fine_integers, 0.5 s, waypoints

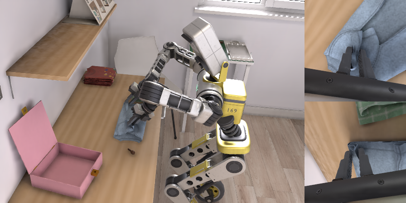R 486 -122 28, 60 3 -80, -79 -5 -61, 15. L 424 92 37, 60 4 -80, -67 -53 -53, 15. Base. Camera 175 1403 1002, 9 -85 -53, -99 -15 6
48568,-12231,2780,-18989,17830,-6061,1535,42417,9165,3667,-23631,12920,-7599,1526,0,0,0

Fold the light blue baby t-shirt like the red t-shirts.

48348,-12311,2883,-19188,17908,-5775,1535,42317,9213,3828,-23690,12964,-7476,1526,-5,5,2
